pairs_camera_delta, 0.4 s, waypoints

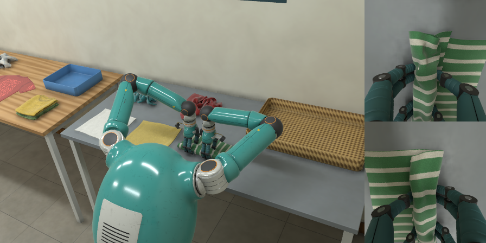R 137 153 1767, 10 81 58, -52 54 -66, 39, tips 0 -28 146, 12 27 147, -12 27 147. L 54 129 1817, 11 80 58, 52 -55 65, 37, tips 0 27 145, 12 -27 147, -12 -28 146. Base. Camera 1153, -10 -82 -56

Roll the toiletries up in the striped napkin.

R: position x=+0 y=+1 z=+0 rotation rx=-0.1 ry=+0.0 rz=+0.0 grip=-2 thumb thumb_x=+0 thumb_y=+1 thumb_z=+0 index index_x=+0 index_y=-1 index_z=+0 middle middle_x=+0 middle_y=+0 middle_z=+0 | L: position x=+0 y=+0 z=+0 grip=-1 thumb thumb_x=+0 thumb_y=-1 thumb_z=+0 index index_x=+0 index_y=+0 index_z=+0 middle middle_x=+0 middle_y=+1 middle_z=+0 | base forward=+0 left=+0 turn_left=+0.0
